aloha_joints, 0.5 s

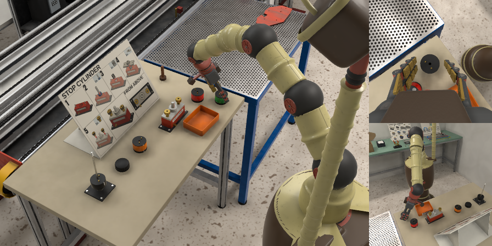R joints 10 47 10 74 -30 56 117, 702 -235 48, -13 -40 -91, -95 31 0, 80. Torso joints 174. Base. Camera -318 938 1383, 52 -49 -70, -69 -72 -2
[0.176, 0.818, 0.174, 1.296, -0.521, 0.976, 2.039, 0.61, 0.174, 0.000, 0.000, 0.000]

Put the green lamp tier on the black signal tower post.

[0.183, 0.831, 0.187, 1.294, -0.534, 0.945, 2.053, 0.34, 0.174, 0.000, 0.000, 0.000]
